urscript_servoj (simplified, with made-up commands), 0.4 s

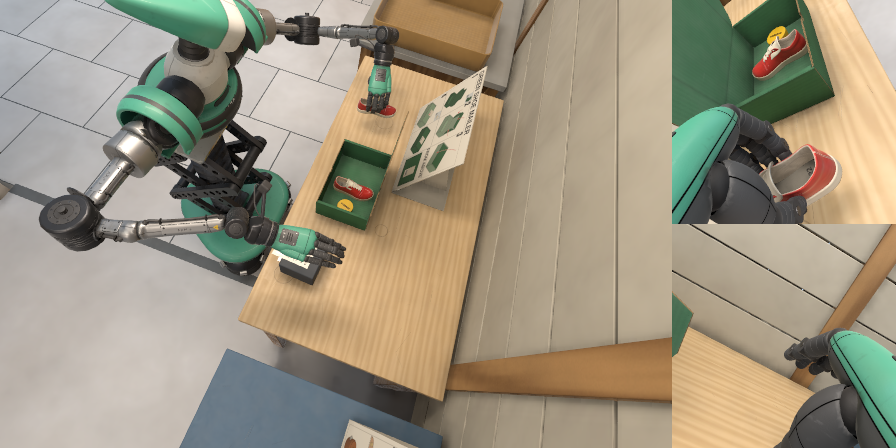R joints 48 97 -36 123 56 -27 54, 555 -330 1021, 48 20 -85, 87 0 49, 96, tips 15 -12 123, 21 106 124, 4 106 125, -13 107 122, -28 104 102. L joints 51 53 -22 93 93 -93 -51, 513 281 917, -1 1 -100, -25 97 1, 27, tips 15 -26 124, 21 -68 125, 4 -67 125, -13 -68 121, -27 -65 110. Torso joints 197. Base. Camera 635 -632 1840, -7 42 -91, 94 34 8
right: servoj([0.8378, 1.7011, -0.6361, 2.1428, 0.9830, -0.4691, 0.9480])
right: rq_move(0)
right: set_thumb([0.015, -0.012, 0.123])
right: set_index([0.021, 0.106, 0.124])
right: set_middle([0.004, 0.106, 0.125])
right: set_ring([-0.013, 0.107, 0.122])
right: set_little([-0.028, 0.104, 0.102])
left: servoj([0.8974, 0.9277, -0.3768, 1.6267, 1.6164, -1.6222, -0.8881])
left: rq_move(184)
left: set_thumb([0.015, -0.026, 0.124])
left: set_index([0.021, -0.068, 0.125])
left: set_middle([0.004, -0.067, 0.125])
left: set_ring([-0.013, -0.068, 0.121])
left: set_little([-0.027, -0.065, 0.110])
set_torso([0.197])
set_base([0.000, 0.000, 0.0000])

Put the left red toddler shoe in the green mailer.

right: servoj([0.8376, 1.7020, -0.6369, 2.1424, 0.9838, -0.4669, 0.9479])
left: servoj([1.0300, 0.7269, -0.5156, 1.6721, 1.5298, -1.6421, -0.7644])
left: rq_move(223)
left: set_thumb([0.015, -0.046, 0.118])
left: set_index([0.021, -0.056, 0.122])
left: set_middle([0.005, -0.061, 0.123])
left: set_ring([-0.013, -0.066, 0.121])
left: set_little([-0.027, -0.064, 0.110])
set_base([0.000, 0.000, 0.0001])
